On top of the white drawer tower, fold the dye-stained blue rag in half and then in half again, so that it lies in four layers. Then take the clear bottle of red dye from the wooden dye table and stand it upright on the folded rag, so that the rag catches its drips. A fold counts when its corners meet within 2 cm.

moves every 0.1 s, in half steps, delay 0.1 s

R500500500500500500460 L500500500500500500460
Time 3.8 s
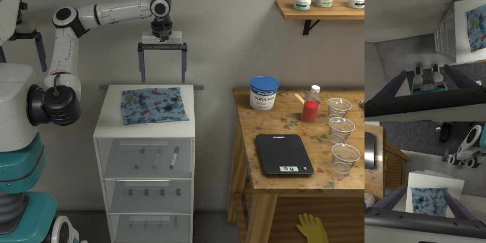C536 R485666542500600500400500500128e411613541 L361660551500600500600500500128e288604536

R504506505500492500460 L514508501505506496460
R508518509500478500460 L536522506511516491460
R512526514500468500500 L553532507514524488500
R514528517500466500460 L560532509515528487460
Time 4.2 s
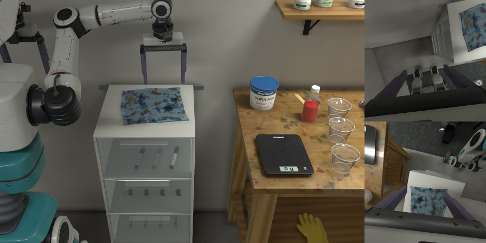C536 R486669544500600500401500486099e412614541 L368664552506600506599495489101e290606538

R514530517500464500460 L562532508517528486460
R513530515500464500460 L560534506517528483460
R513528515502464499476 L560534506517528483474
R514528517502464499500 L560532506517528486500
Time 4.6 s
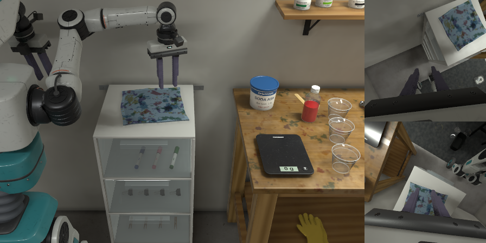C536 R489675547500600500407500463036e414615542 L380671553517597515595488470035e293610540

R516530515500464500500 L562532505517528486500e515518508
R513530515500464500500 L560532506516528484500e512518508
R513528515500464500500 L560532506516526484500e512526511
R513528515500464500500 L560532506517526483500e515528511
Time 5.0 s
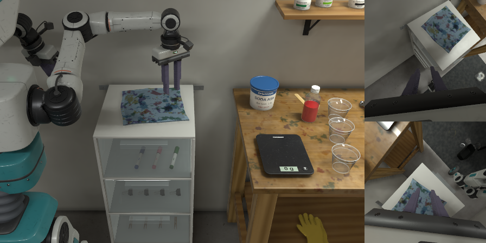C536 R492681550500600500421500439036e417617543 L393678555531592521584483449035e296614542

R514530517502464499500 L562532505518528484500e515530511
R514530517502464499500 L562530505517528486500
R514528517500464500500 L561532504516528484500
R514528517500464500500 L561532504517528483500
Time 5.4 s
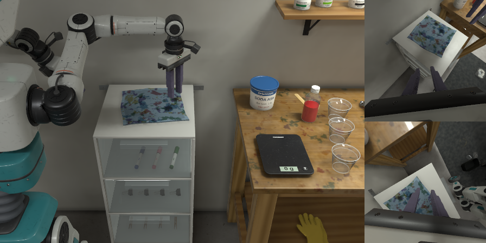C536 R495688554500600500444500417036e421619544 L408686556548584525567482428035e301623545

R513530515500464500500 L561530504518526484500
R513530515502464499500 L561530504517526486500
R514530517502464499500 L561532504517528486500
R514532517500466500500 L561532504516528484500
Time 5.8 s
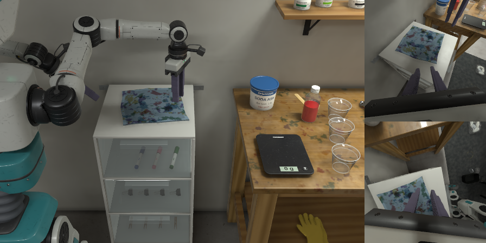C536 R498694557500600500465500406036e424621544 L420692557560576524552486416035e305629546

R516534518500466500500e521508500 L565534503515528484500
R516536518500464500500 L567536501518528484500
R516538518502464499500 L568538503517526486500
R517544520502466499500 L571540503516524484500
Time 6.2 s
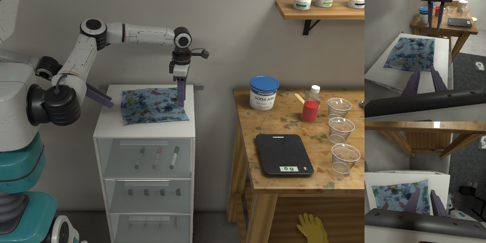C536 R502703562500600500495500400036e429625545 L437701557574565517528493404035e313642546

R516542518500470500500 L565538503514522486500
R513536515500476500500 L555534500512518490500
R508522509502484499500 L535522502508512494500
R503508503 L514508501
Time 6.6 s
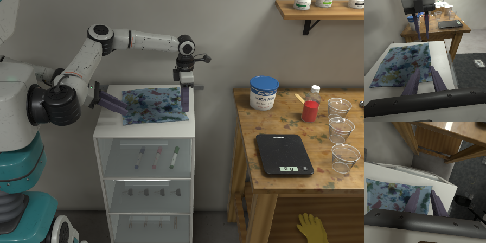C536 R504710565500600500513500401036e433628545 L448708557581558512515500401035e320648545

hold
R500500500500500500500
L500500500
hold
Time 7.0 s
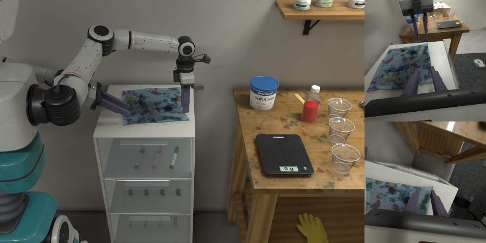C536 R504711565500600500514500401036e433629545 L449708558581557512514500401035e322649544

R499510498 L499512496
R496528495 L498530491
R496538495 L498538491
R499536498 L499534496
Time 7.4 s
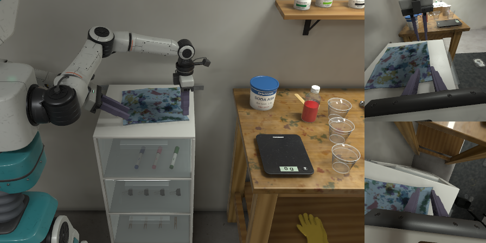C536 R504716565500600500514500401036e433631545 L448713557581557512514500401035e322652544

R502528499 L500528497
R500522500 L500522500
R500514500 L500514500
hold
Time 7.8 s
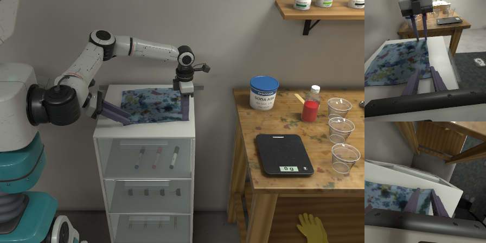C536 R504719564500600500514500401036e433634546 L448717556581557512514500401035e322655543

L498508501
hold
R500508500498500501465 L498508501498500501464
hold
hold
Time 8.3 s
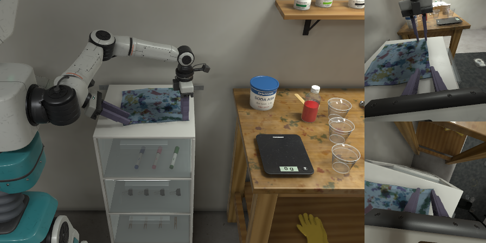C536 R504720564500600500514500401036e434634546 L448717556582556512514500401035e322656543

R500506500
hold
hold
hold
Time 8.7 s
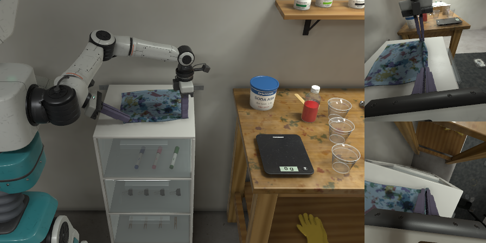C536 R504719564500600500514500401005e434634546 L448717556582556512514500401004e322656543

hold
R496498485 L494498487
R490490472 L488490473
R487490466 L486490468500500503500
R488494471 L487494469
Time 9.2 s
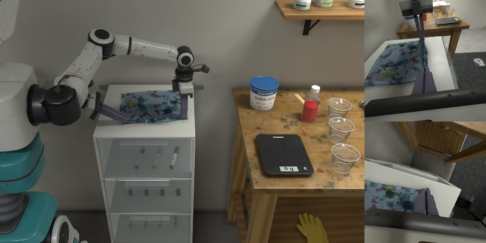C536 R503719562500600500514500401005e432632546 L447716553581557512514500401004e320657544

R493498482 L492498481
hold
hold
hold
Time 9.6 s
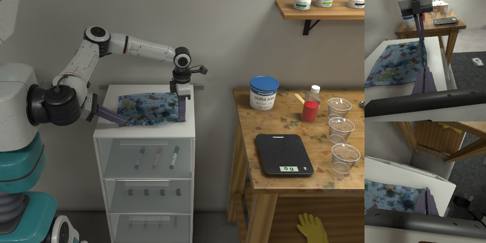C536 R501718558500600500514500401005e430631546 L445715549581557512514500401004e318658544

R499478511502500499500 L498478513500498500500
R495456525504500499500 L495456525500494500500
R491444542506500500500 L491446539500490500500
R490448553506500500500 L490446550500488500500
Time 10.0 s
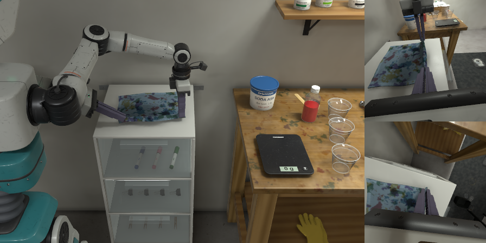C536 R500713560500600501514501401005e428628546 L445711552581557513516500401004e317655545

R489456564507500502500 L491454560500486500500
R487466571508500501500 L489466567500484500500
R487480574510500502500 L485480573500482500500
R485494578510500502500 L485494575500482500500
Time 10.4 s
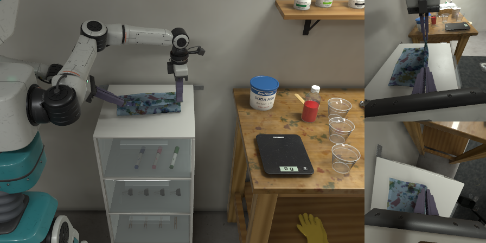C536 R498703573499600506514506401005e428625545 L443701564579557521526500403004e315648546

R487510577510500502500 L487508574500482500500
R487522574511500501500 L487522571500482500500
R489536567510500499500 L488536563502484499500
R491546557508500501500 L490546553502486499500
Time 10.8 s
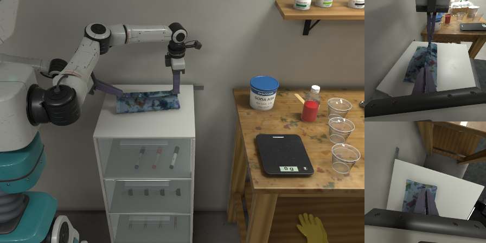C536 R494705592498599513514514402005e432630545 L439703582575557533540500408004e316651545

R494546539 L493546538500490500500
R496538527506500500500 L497538524500494500500
R498520513 L496522511
R498506504
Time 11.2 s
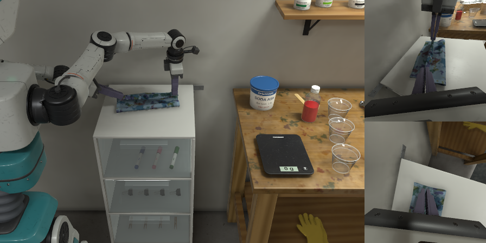C536 R493714599497599516514517402005e434635546 L438711589573557537545500411004e318655544

R500500500
hold
R502500499500500500539 L500500500498500501536
R500500500
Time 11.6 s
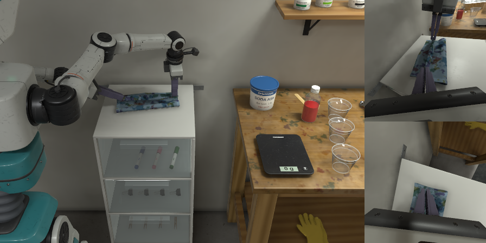C536 R493715600497598517514517403005e434635546 L438712590573557537545500411004e318656544

hold
hold
hold
hold
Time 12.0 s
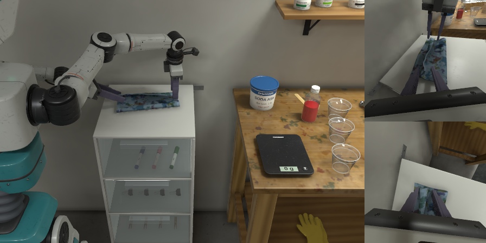C536 R493715600498598517514517403044e434635546 L438712589573558537545500411040e318656544

R500500503 L500498503
R498496510 L499494511
R497490518 L498488520
R496482527 L496482527
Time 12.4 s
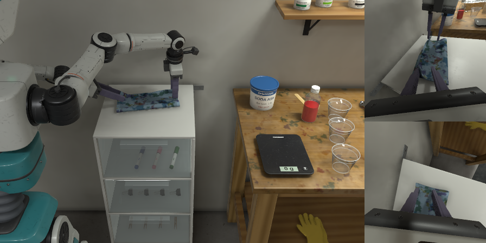C536 R493713602498598517514517403044e435636546 L437711592573558537546500411040e319654544

R496474529500502500500 L498476528
R498458520500508500500 L498468520
R500448506498516501500 L496460508
R499460498497526503500 L490456501
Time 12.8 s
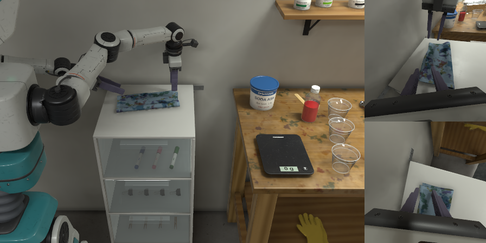C536 R492707606498599517510517402044e437635545 L437706596573558537545500411040e319651545

R498482494497532503500 L485456497
R499496493497536503500 L475462495
R499500493497538503500 L465468490
R499502490497538503500 L458472488
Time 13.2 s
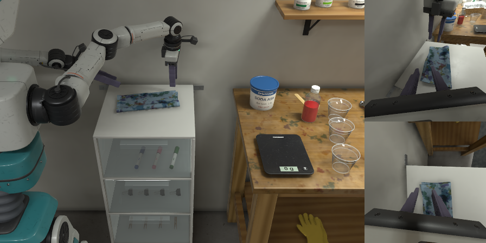C536 R492703605500599515485515402044e436632545 L432696595573557537546500411040e314645546

R499502490497536503500 L459476485500500500500
R501502492495536504500 L457478486
R501504492494536502500 L457478486
R499506490496538501500 L457478486
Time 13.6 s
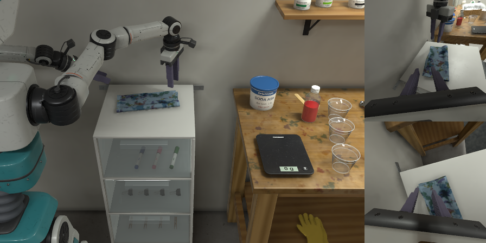C536 R492703603501599512458511410044e435633545 L423691592573557537546500411040e303641548

R498506491497538503500 L457478484
R499504490497536503500 L457478484
R501504492497536503500 L459476485
R498504491497536503500 L457478486
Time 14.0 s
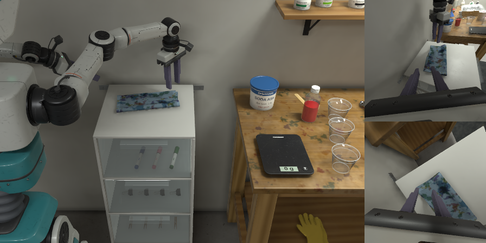C536 R492704601503600508434508425044e434634546 L414686589573557537546500411040e293637548

R498506491495536504500 L457478487
R498506491495538504500 L457478486
R501506492497538503500 L459478485
R498506491497536503500 L460478487
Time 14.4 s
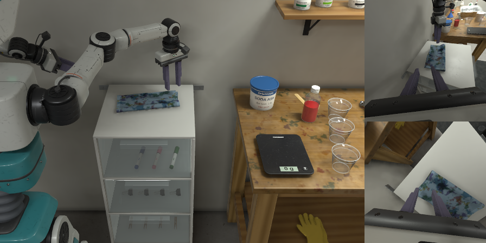C536 R491705599502600505415504447044e434635546 L404681586573557537546500411040e283634546

R498504491497536503500 L464480488
R499504490497536503500 L468484490
R498504491497534503500 L472484492
R499504493497530503500 L475486492
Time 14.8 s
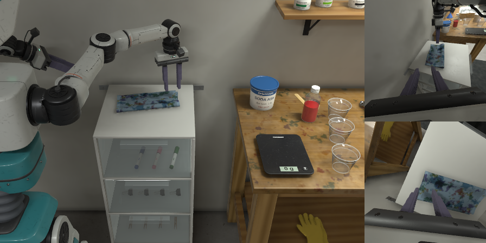C536 R491707597501600502404502472044e434636546 L396677583573557537546500411040e274631543

R499504496497524503500 L478490492
R500502497498512501500 L486494496
R499500498500504500500
R500500500
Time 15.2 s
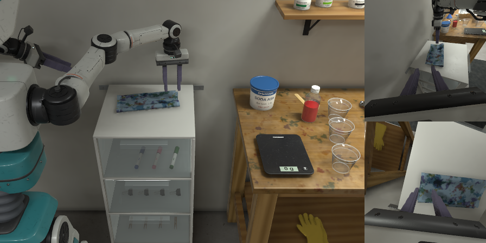C536 R491707596500600500401500486044e435637546 L393675582573557537545500411040e270630542

hold
R500504500
R496520501500498500500
R491536502500496500500
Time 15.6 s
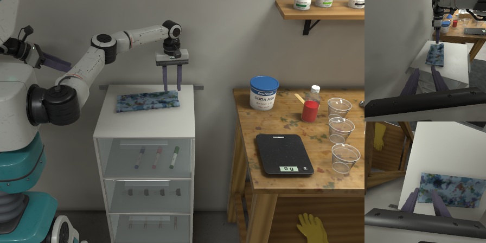C536 R491708596500600500401500486044e435637546 L393675582573557537546500411040e270630542

R493542501
R497538500500498500500
R499532498
R500526500
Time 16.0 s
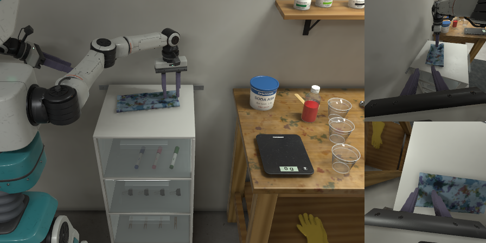C536 R489716596500600500401500484044e434641546 L393675582573557537546500411040e270630542

R500520500
R500516500
R500514500
hold
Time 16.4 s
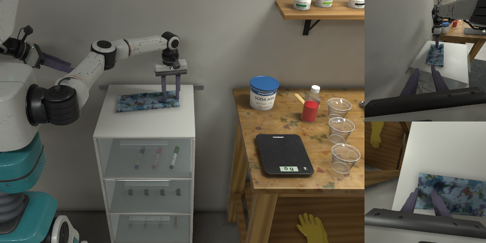C536 R489719596500600500401500484044e434643546 L392675582573557537546500411040e270630542

hold
R500512500500500500490
R500510500500500500490
R500510500499500498490
hold
R502512499498500501490
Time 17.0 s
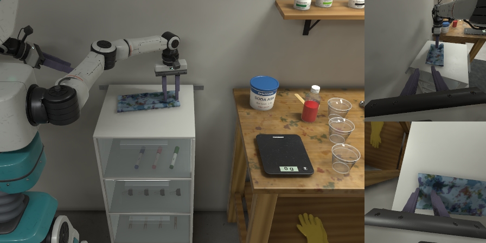C536 R489719596500600501401500484034e434643546 L392675582573557537546500411040e270630542

R502512499498500501490
R502510499500500500490
hold
hold
